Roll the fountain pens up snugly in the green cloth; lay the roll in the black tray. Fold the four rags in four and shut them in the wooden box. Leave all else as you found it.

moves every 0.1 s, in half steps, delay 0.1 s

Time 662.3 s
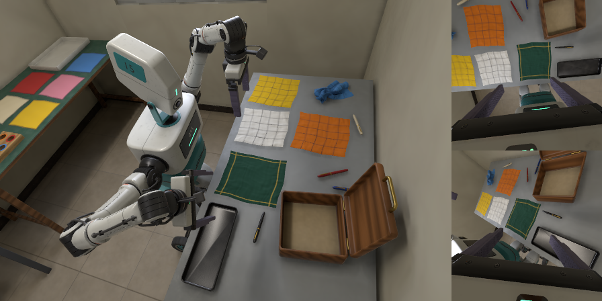C551 R466689355532577555502558418128e378671317 L494666435500600500476500403128e461635492

R514528538530478474500e503596468
R518530532524478474500e514594472
R522534521517480479500
R528540512508484481500e532564482
R532548503501486486500e533556487
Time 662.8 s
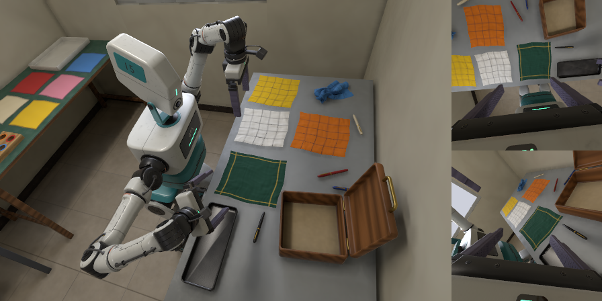C551 R470698363534554577531571437128e381696309 L494666435500600500476500403128e461635492

R535552501499484487500e543548489 Le498498502
R538556504494482491500e549538490
R539556510490482492500e555528493
R537560518485480493500e556520496 Le502504498
R536558522483478492500e562512497
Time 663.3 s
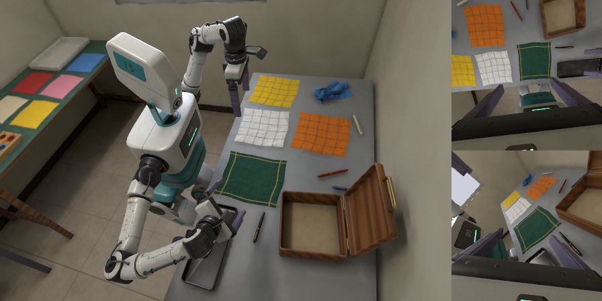C551 R480713366526554580549564441128e394708306 L494666435500600500476500403128e461634492

R536556524481476492500e563506501
R533556525477476493500e561498503
R531556527475476493500e560486505
R528552522473474492500e560480507
R525548516471474494500e556474508
